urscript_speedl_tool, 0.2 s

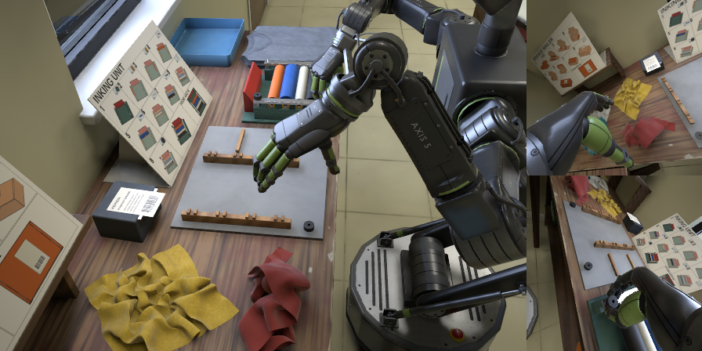R 147 735 1129, -1 100 0, -82 -1 -58, 17, tips 15 30 124, 24 61 125, 7 63 124, -10 43 56, -22 41 51. L 32 500 553, -1 100 0, 99 1 10, 96, tips 15 12 123, 21 -106 124, 4 -106 125, -13 -107 122, -28 -104 102. Base. Camera 829, -3 67 74, 100 5 0

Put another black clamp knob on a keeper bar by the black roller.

speedl(in_tool([0.002, 0.001, 0.002, 0.00, -0.02, 1.76]), a=5) # right
rq_move(250) # right
set_thumb([0.000, 0.000, 0.000]) # right
set_index([0.000, 0.000, 0.000]) # right
set_middle([0.000, 0.000, 0.000]) # right
set_ring([0.000, 0.000, 0.000]) # right
set_little([0.000, 0.000, 0.000]) # right
speedl(in_tool([0.000, 0.000, 0.000, 0.00, 0.00, 0.00]), a=5) # left
rq_move(0) # left
set_thumb([0.000, 0.000, 0.000]) # left
set_index([0.000, 0.000, 0.000]) # left
set_middle([0.000, 0.000, 0.000]) # left
set_ring([0.000, 0.000, 0.000]) # left
set_little([0.000, 0.000, 0.000]) # left
set_base([0.000, 0.000, 0.00])
